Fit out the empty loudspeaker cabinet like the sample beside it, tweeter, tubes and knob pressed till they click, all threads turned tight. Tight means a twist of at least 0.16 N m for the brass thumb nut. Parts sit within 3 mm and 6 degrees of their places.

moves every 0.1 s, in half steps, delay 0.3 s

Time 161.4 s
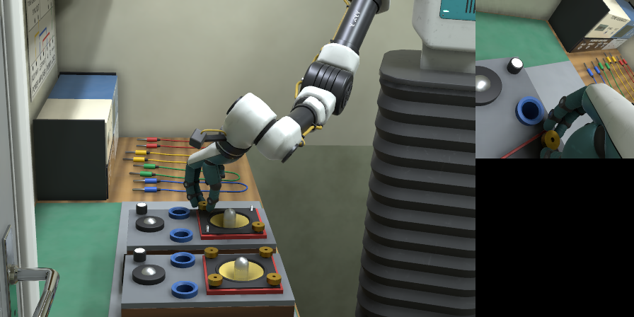C519 R487639579500600499424500565020t514528624i524564625m506562625r490541556l478540552e550595631

R504496499500388500500r500500504l501499505
R503496498500386500500i500501501r500500502
R503496500500386500500r500500502
R503496500500390500500r500500502l500500502
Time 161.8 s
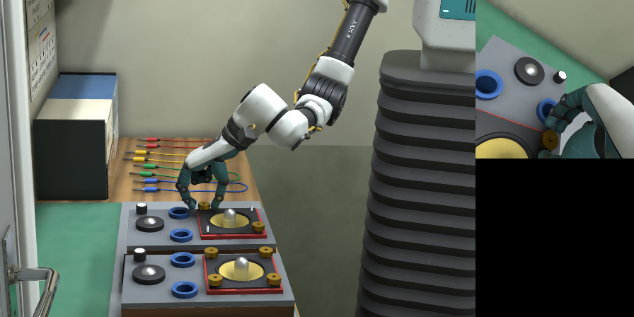C519 R487639580500600500401500490028t515525624i524568625m506569625r490540562l479539555e548604653

R504498499499390498500r500500502
R503498498499396498500r500500502
R502496499499404498500
R503496500500412497500r500500501
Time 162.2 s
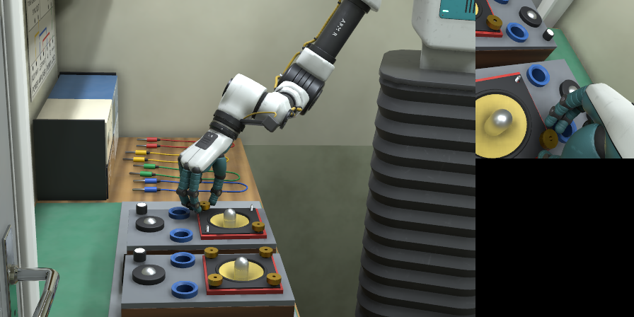C519 R487639579499600501432500427029t515525624i524568626m506569626r490540564l479539559e539602668

R502496499500416497500
R500496500500418497500
R500496500500416497500t500504501i499494500m500494500
R503494500500412497500
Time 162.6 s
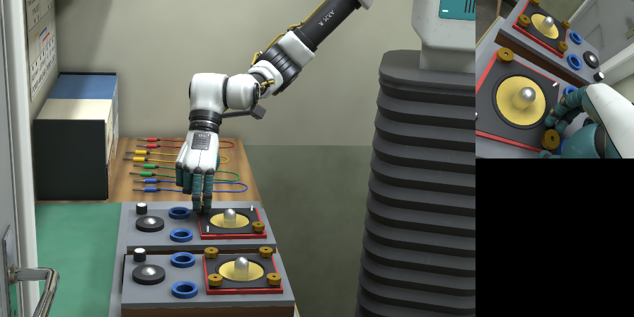C519 R487639579499600501503501400029t515525624i524568626m506569626r490540566l478539559e523591673

R504494499499412498500i500494500m500494500
R504494499499436498500t500505500
R504496499500470500500t500504499i500497499m500498499
R502496503t501511497i499494498m500495498r500501498l500501498
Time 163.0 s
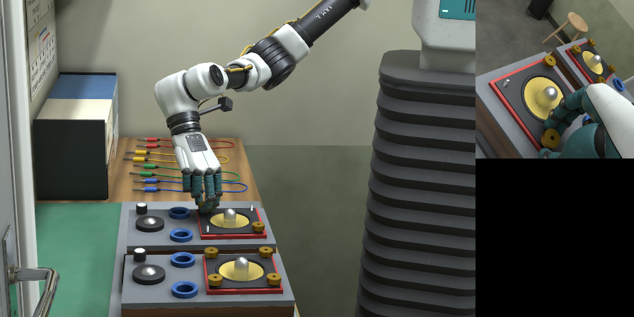C519 R487639579500600500561500421020t515528625i524563626m506563626r490540566l478539559e521585658

Rt501516495i498491497m500493497r500500497l501500497
Rt501517494m500493497l501501497
Ri499490497m500493497r500500497l501501497
Rt502516495i499490497r500500497
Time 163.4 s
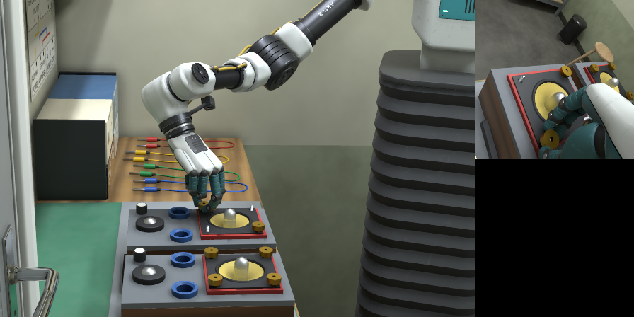C519 R487639579500600500571500430015t515531624i524561625m506560625r490541564l478539558e521584653

R506494501l500500498
Ri498491497r500500497l500500498
hold
Rt502514496i498493498m500494498r500501497l500501498
Rt502513496i498494498m500495498l500501498
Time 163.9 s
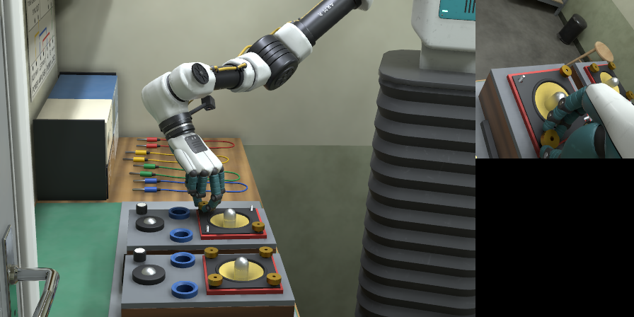C519 R487639579500600500571500430014t515531624i524560625m506560624r490540561l479540554e521584653

R503494500500512500500t502512497
R503494500500544500500t502511497i499495498m500496498r499501499l500501499
R501494502498574501500t502511497
R502494503498584501500m499497499
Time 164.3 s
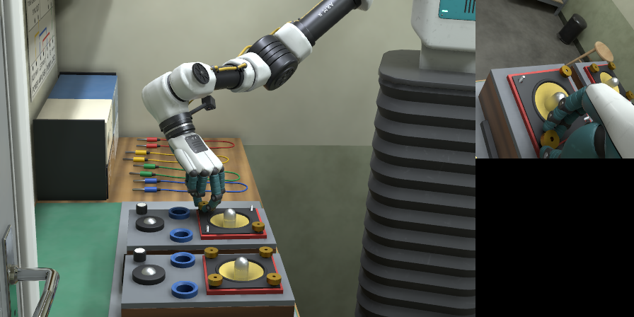C519 R487639579500600500571500429014t515531624i524560625m506560625r490541558l479541552e521584653

R504494502500586500500t502512497r500501499
R503496500500584500500t502514496i499492498m499494498
R503496500498584501500t503514496m500493497r500501499
R503494500498588501500
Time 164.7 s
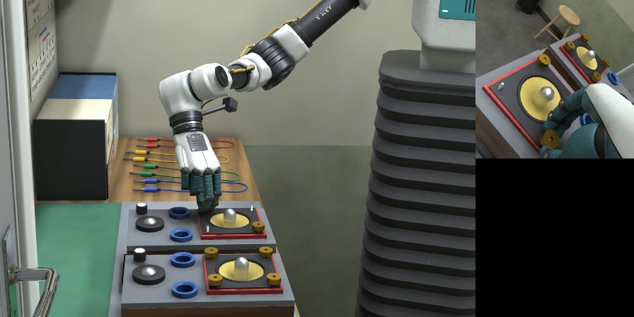C519 R487639579500600500526500403015t514531624i524561625m506560625r490542557l478542551e522589671

R502496499500592500500t503512497i498493498m500494498
R502496499500598500500t503510498i498494498m500495498
R503496500501606502500t502507498i499496498m500496498
R501496502501612502500t502506499i499496499m500497499
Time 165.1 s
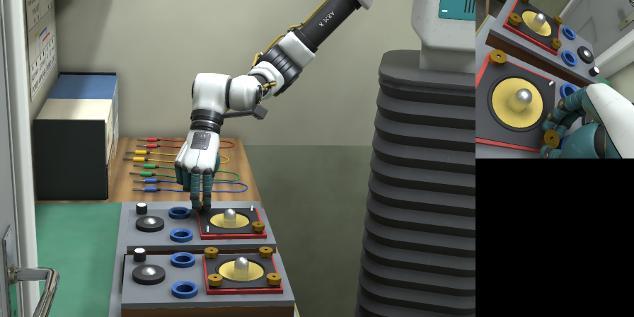C519 R487639579500600500464500407014t515531624i525560626m506560625r490543556l478542551e531597674

R501496502503612500500t502504499i499497499m500498499r500500501l501499501
R503496500503612500500t502505499i499496499m500497499r500499502l501499502
R503496500503614500500m500498499
R503496500503612500500t501504499i499497499r500499502l500500502
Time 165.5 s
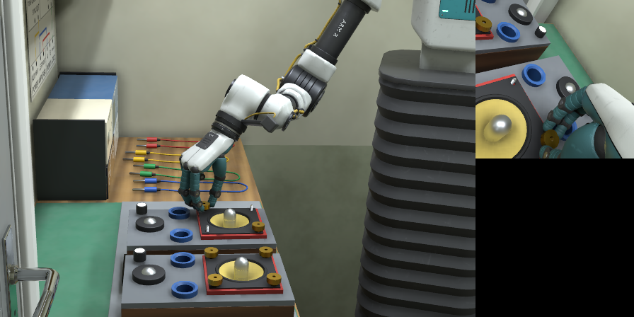C519 R487639579501600499409500458015t515530624i524561626m506560625r490543556l478542551e545605660

R504496502503614500500r500500502l500500502
R504496502503610500500r500500502
R504494502504598499500t501503500i500498500m500499500r500500501
R504494502503558498500t501501500i500499500m500499500r500500499l500500499
